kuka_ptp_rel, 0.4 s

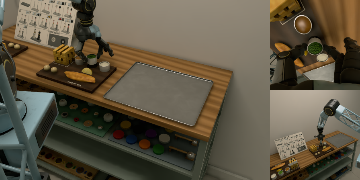R joints -20 53 -35 99 41 41 14, 754 -70 930, 2 -3 -100, 64 -77 3, 48, tips 0 -37 176, 30 100 174, 0 34 178, -30 99 174. Torso joints 608. Camera -404 -405 1600, 80 8 -60, 10 -99 1

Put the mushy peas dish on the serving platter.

PTP_REL {A1 0.53, A2 1.24, A3 1.06, A4 -0.15, A5 0.73, A6 -1.30, A7 -0.35}
GRIP(32.7)
